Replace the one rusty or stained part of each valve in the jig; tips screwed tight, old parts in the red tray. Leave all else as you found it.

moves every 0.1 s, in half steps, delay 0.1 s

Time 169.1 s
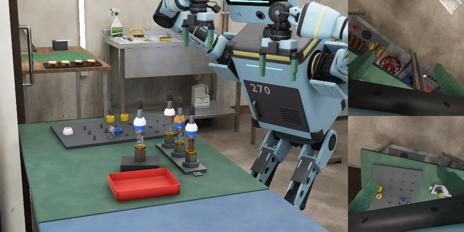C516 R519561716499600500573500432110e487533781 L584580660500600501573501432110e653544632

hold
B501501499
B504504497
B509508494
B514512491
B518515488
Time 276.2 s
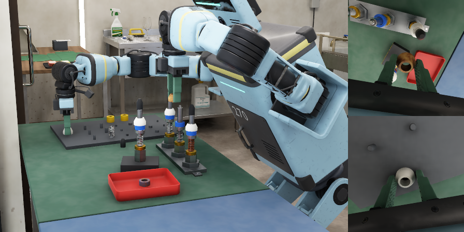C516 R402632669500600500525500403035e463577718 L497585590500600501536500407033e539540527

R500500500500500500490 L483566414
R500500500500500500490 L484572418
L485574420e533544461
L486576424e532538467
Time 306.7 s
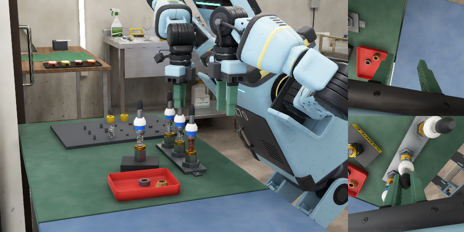C516 R503594616500600500551500586017e488517688 L531579539500600500536500407045e588557501

R499496498498530501500
hold
hold
R502498499498454501510e451548503
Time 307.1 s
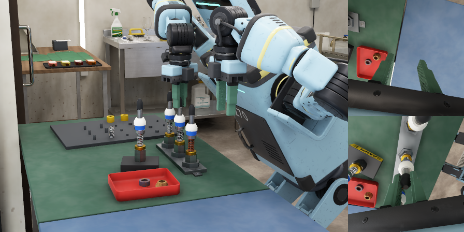C516 R503594616500600501569499572017e488517688 L531579539500600500536500407045e588557501

R500500500500408500500e420586499
R497502500500392500500
R498502501500392500500
R504500502500392500500
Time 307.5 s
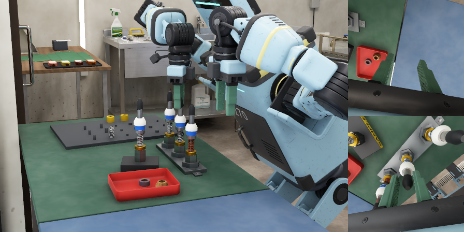C516 R503594615500600500512500599027e477530688 L530579539500600500536500407045e588557501

R503500500500392500500
R500502500500392500500
R500502500500392500500
R500502500500392500500
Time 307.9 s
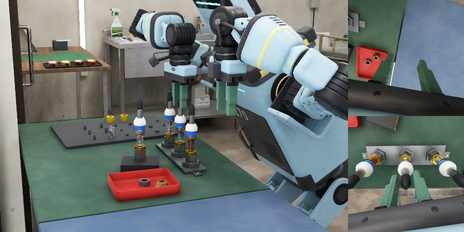C516 R503594616500600500436500577027e472539686 L530579539500600500536500407045e588557501

R500500500500390500500e487532493
R500500500500392500500
R502500499502392499500
R502502499502390499500
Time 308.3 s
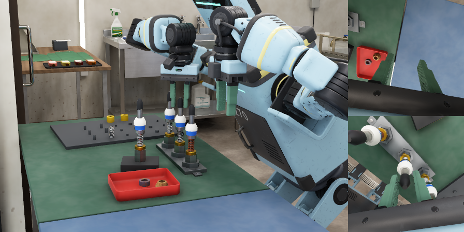C516 R503594616500600500400500506027e468546685 L531579539500600500536500407045e588557501

R500502500500392500500e491530492
R500500500499392498500
R501500502499406498473
R500500500500478500500
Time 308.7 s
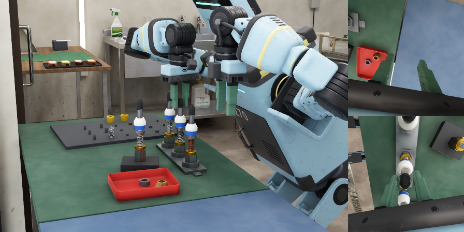C516 R503594616500600500427500432027e466553682 L531579539500600500536500407045e588557501

R500500500501558502500e505478506
R500500500500594500500
R498500501500600500500
R500500500500600500500
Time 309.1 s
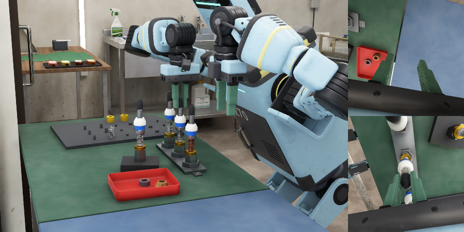C516 R503594616500600500406500465017e467552683 L531579539500600500536500407045e588557501

R499500498500602500500e512466508
R500500500501602502500
R500500500501598502500
R500500500500580500500
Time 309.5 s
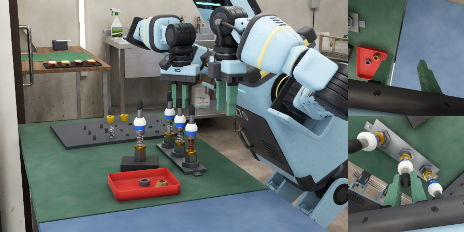C516 R503594616500600500408500540017e469545685 L531579539500600500536500407045e588557501

R497498500500564500500
R497498500500558500500e511476507
R500498500498556501500
R500498500500554503500
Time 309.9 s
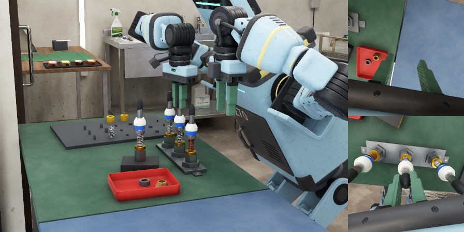C516 R503594616501600500438500579017e471540686 L530579539500600500536500407045e588557501

R499498498500554500500
R499498498500556500500
R500498500498556501500
R500498500498554501500
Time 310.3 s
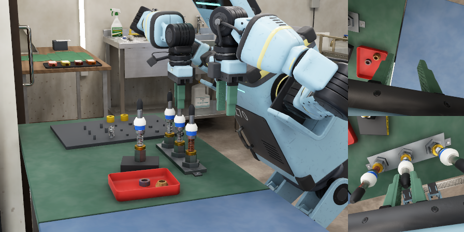C516 R503594616500600500476500597017e473536687 L530579539500600500536500407045e588557501

R500498500500556500500e500500500
R500498500500556500500
R500498500500554500500
R500498500500542500500
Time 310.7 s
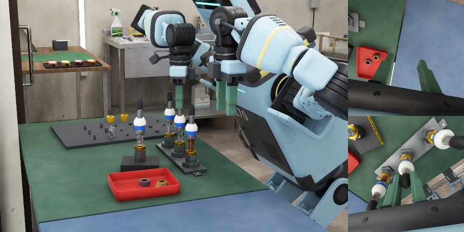C516 R503594616500600500516500599017e474535687 L530579539500600500536500407045e588557501

R500498500500526500500
R500498500500520500500
R500498500500520500500
R500498500500520500500
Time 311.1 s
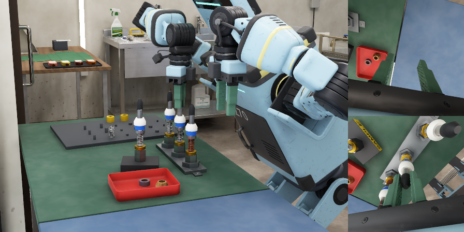C516 R503594616500600500536500593017e475533688 L531579539500600500536500407045e588557501

R500500500500500500500
hold
hold
hold
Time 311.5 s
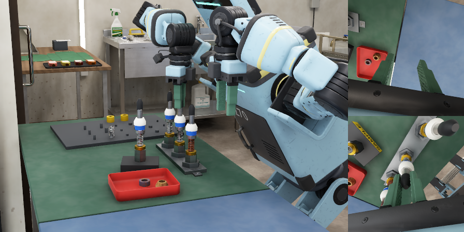C516 R503594616500600500538500593017e475532688 L531579539500600500536500407045e588557501

hold
R500500500500500500516
hold
hold
hold
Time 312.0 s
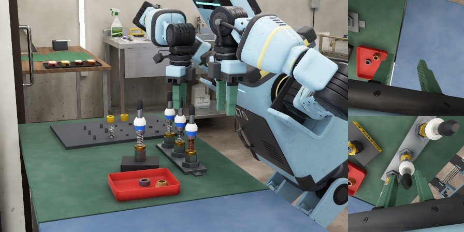C516 R503594616500600501538500593033e475532687 L531579539500600500536500407045e588557501

hold
R500484500e496506501
R500460500e493510501
R502442496500502500500
R506434488500504500500
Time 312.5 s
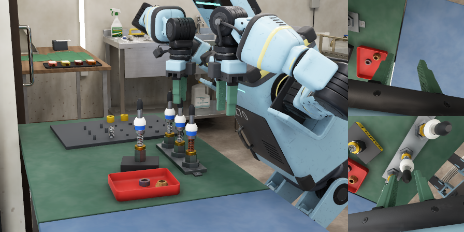C516 R503588616500600500538500593033e474533688 L530579539500600500536500407045e588557501

R512446470500510500500
R520472448500518500500
R527492430500522500500
R530500422500526500500
